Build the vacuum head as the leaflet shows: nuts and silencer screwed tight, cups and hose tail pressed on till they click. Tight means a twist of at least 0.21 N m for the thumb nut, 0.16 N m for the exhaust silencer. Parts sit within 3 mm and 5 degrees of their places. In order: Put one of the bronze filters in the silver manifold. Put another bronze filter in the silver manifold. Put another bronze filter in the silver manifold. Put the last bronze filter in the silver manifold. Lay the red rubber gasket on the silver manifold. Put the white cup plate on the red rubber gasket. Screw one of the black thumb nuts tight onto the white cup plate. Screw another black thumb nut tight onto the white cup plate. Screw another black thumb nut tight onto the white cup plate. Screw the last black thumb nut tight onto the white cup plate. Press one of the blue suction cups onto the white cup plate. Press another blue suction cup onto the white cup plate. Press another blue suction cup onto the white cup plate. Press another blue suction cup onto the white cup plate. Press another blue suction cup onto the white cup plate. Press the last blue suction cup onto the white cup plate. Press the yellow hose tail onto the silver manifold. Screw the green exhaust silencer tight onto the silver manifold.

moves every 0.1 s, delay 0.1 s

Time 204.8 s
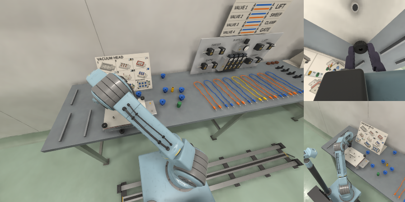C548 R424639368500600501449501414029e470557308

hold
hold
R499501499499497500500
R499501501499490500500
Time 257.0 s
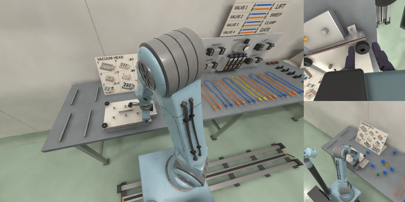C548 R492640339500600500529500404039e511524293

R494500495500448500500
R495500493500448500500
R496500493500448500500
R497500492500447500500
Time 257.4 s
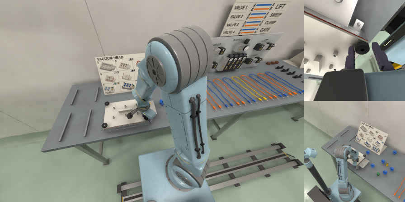C548 R490640336500600500588500453039e515523294

R499500492500447500500
R501500492500448500500
R503500492500448500500
R504500493500448500500
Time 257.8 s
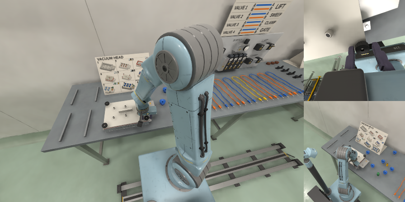C548 R490640333500600500595500532039e519522295

R505500494500448500500
R506500495500447500500
R507500496500447500500
R508500498500447500500
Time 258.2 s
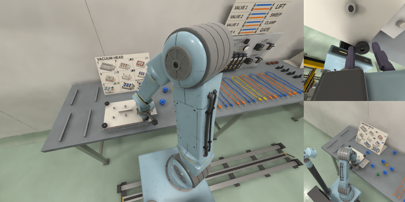C548 R492640330500600500543500590039e523522296

R509500500500447500500
R508500501500449500500
R507500503500450501500
R507500504500450501500
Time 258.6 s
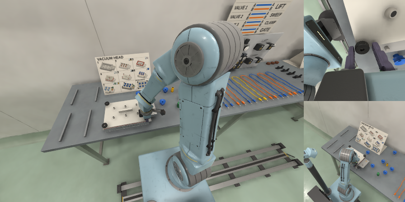C548 R495640330500600500465500594039e528521297

R506500505500449500500
R504500506500453500500
R502500506500463500500
R501500504500475500500
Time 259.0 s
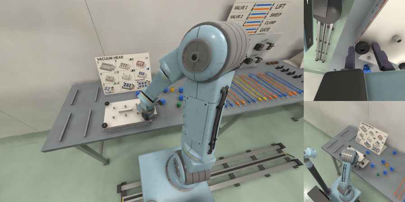C548 R498640333500600500412500547039e532522300

R499500502500485500500
R498500502500494500482
R499500501500498500500
hold
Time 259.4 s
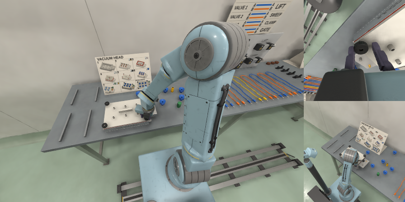C548 R497640334500600500404500529037e532522302

hold
R500500500
hold
R500500499500506500490
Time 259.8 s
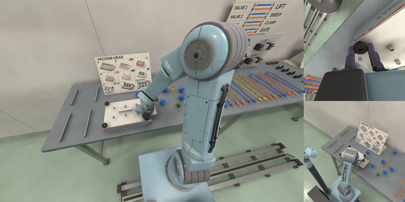C548 R497640334500600500404500528028e532522302

R499500498500518500500
R498500497500531500500
R497500496500543500500
R496500496500550500500
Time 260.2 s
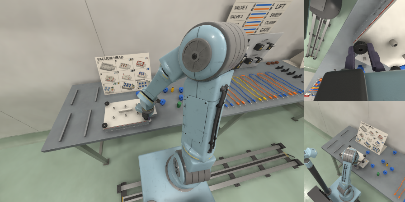C548 R497640333500600500420500560028e530522300

R495500496500553500500
R494500498500553500500
R493500499500553500500
R493500500500553500500
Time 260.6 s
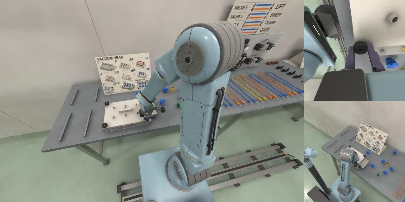C548 R495640331500600500478500598028e527522297

R493500502500552500500
R494500503500553500500
R494500504500554500500
R495500505500554500500
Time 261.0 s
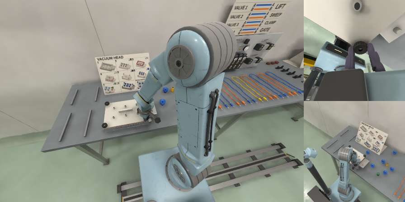C548 R492640331500600500564500577028e521522295

R496500506500553500500e487501497
R498500507500554500500e487502496
R499500507500554500500
R500500507500553500500
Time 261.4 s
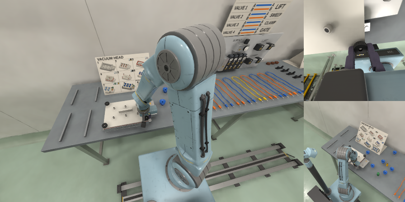C548 R490640333500600500599500517028e518522294

R502500507500553500500
R503500506500552500500
R504500505500552500500
R505500504500552500500
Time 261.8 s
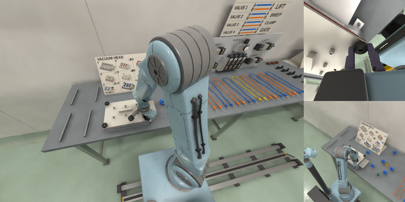C548 R491640336500600500573500432028e512523293

R506500504500553500500
R506500502500548500500
R505500501500541500500
R504500500500531500500
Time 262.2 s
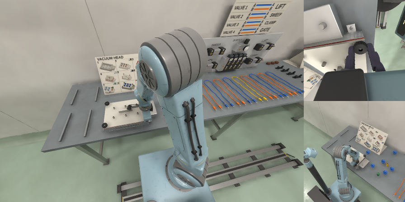C548 R493640338501600500507500400028e509524291

R503500500500522500500
R502500500500514500500
hold
R500500500500503500500
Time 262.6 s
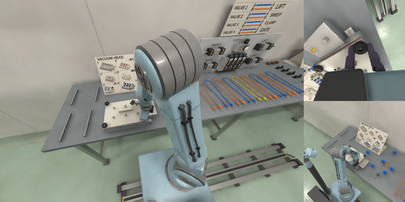C548 R494640338501600500479500402028e508524290

hold
hold
R500500500500501500515
R500500500500501500508
hold
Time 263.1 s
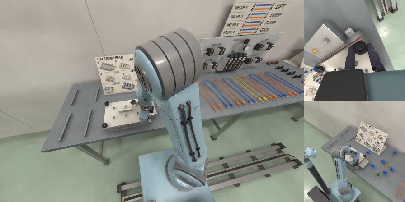C548 R494640338501600500478500402033e508524290

hold
R500500500
R501499501
R501493502
R501484503
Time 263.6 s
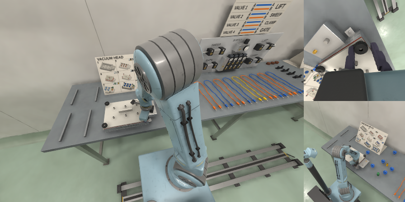C548 R495639338501600500478500403036e509524289

R502480509500496500500
R505481522500489498500
R509487535499483496500
R511493545499478495500
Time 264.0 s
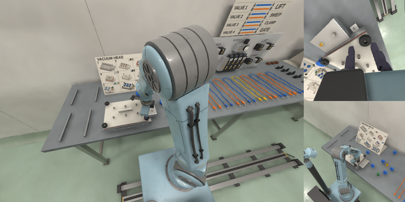C548 R496631345502600500489500401036e511523291

R513498551500477495500
R513501551501477495500
R513502551502477495500
R513503552502477496500
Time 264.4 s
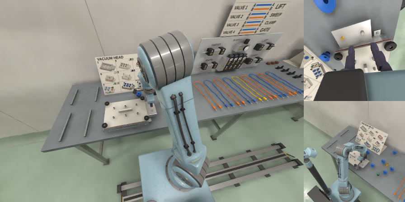C548 R502630367510600502524500403036e507530305

R512502551502477496500
R512502551503477496500
R512502552503476496523
R513502553504476496500
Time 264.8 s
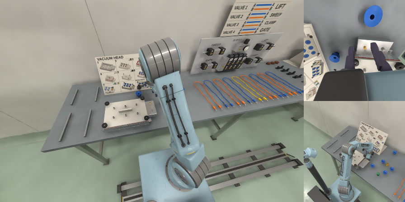C548 R507631390514599509556500417036e507537319

R512502553504476496500
R511502552504477497500
R511502553505477498500
R511501552505477498500
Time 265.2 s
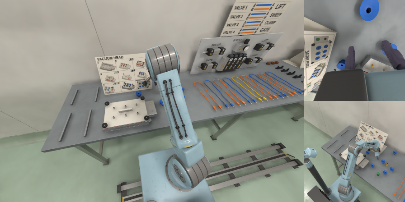C548 R513632413514597519582499443059e512546333

R511501551506477498500
R511502552506477499500
R511502553506476499500
R510501554506476499500
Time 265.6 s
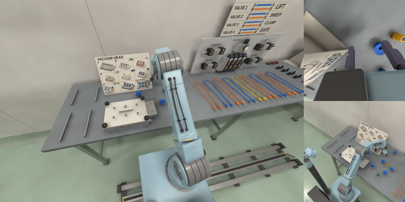C548 R518633436508595530597500475059e522557347

R508502549505478500500
R508505545505480501500
R508508541505481501500
R506513533505484501500
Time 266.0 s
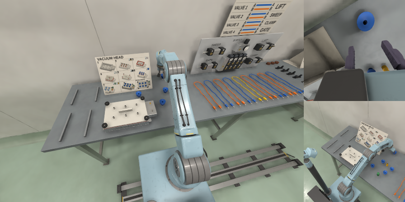C548 R521634454499593536600500504059e529570356

R503517523504488501500
R500515513502493501500
R499511505
R499506500
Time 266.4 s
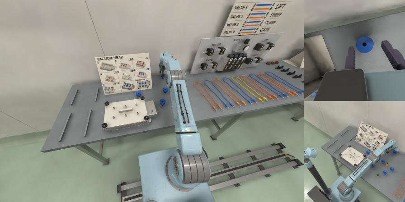C548 R524641465491591539597500523059e534587364

R499503500
R499501500
hold
hold
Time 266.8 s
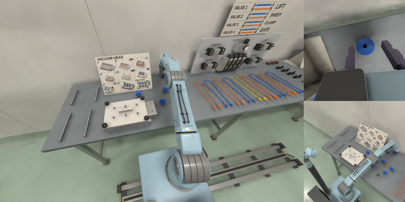C548 R523642465491591540597500523059e534587364

hold
hold
hold
R499500500
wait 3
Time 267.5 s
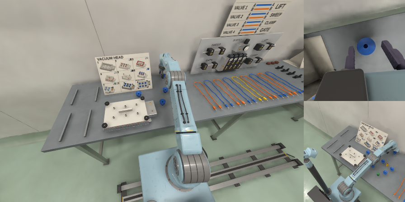C548 R523642465491591540597500523059e534587364

R501510500
R501518500
R501519500
R500512499
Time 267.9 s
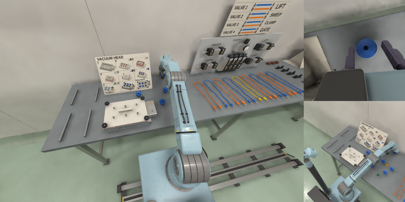C548 R523648465491591540597500523059e534588365

R501507499
R502503501
hold
hold
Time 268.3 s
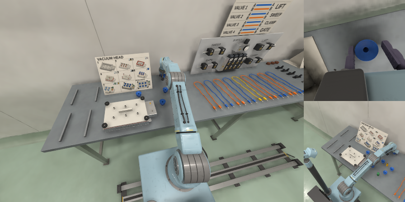C548 R524650465490591540597500523059e535589365

hold
R500499500500500499480
hold
R500500500500500500500
hold
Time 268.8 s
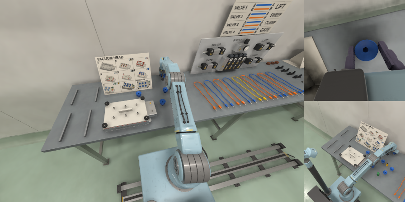C548 R524650465491591540597499523047e534589365

hold
hold
R500501500500500500490
hold
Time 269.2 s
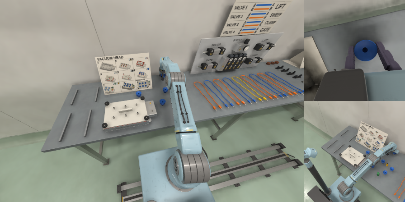C548 R524650465491591540597500523046e535589365

hold
hold
hold
R500491499
R498481496
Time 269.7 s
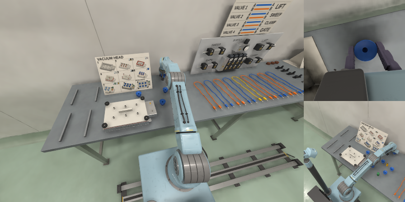C548 R524649465491591540597500523046e535588364

R493476485
R487480474500499500500
R484483466
R482488461
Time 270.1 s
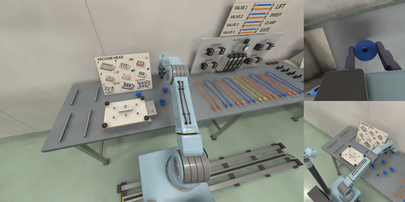C548 R519640455491591540597500523046e533570357

R479491456499499500500
R478492454499498500500
R478493453
R477493452500498500500
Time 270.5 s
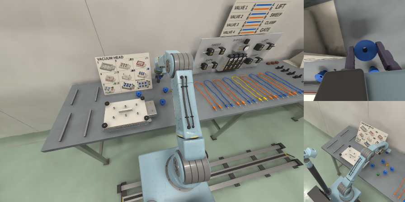C548 R510636435490591540597500525046e529552344

R477494452
R477494453
R477493453499499499500
R476493453499498499500
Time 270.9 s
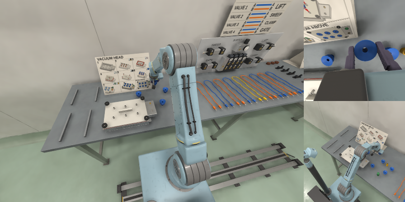C548 R500633414489591540596500527046e523539330

R475493454
R473493455500499500500
R470492457500498500500
R467492461
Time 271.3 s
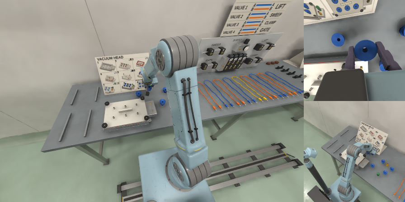C548 R488630394488591539596500529046e517531316

R464492462
R461492464500499500500
R460492468500498500500
R457491470
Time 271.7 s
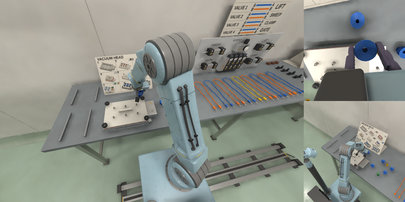C548 R473627380488591539595500530046e511529306

R455491471
R455492472499499500500
R456492474499498500500
R455492475500498500500
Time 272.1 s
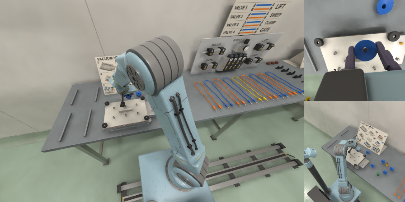C548 R451622366487591538595500532046e501529295

R455495474
R456500474500499500500
R464506479
R479512488500499500500
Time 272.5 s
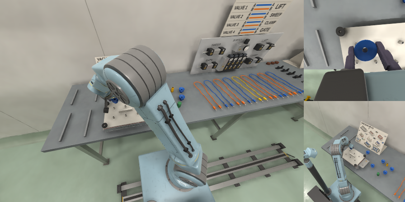C548 R433622356487591538594500533046e491532290

R491514495
R498510499
R500505500
hold
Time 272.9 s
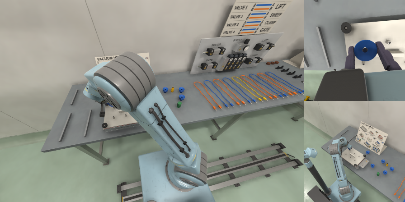C548 R431626354486591538594500534046e488534290

R500501500
hold
hold
hold
R500504501499500501500
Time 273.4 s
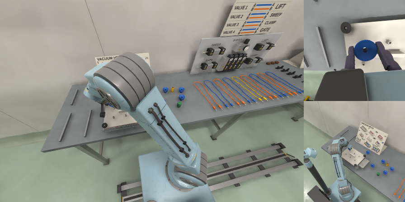C548 R431627354486591538594500534046e488534290

R500508502499500502500
R500510502
R500509500
R500507500
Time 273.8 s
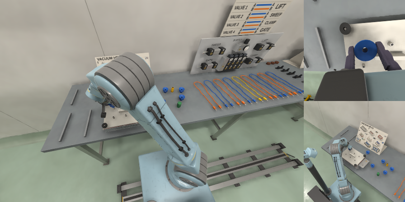C548 R431630355485591537594502534046e487535292

R500506500
R500506500
R500507500
R500507500
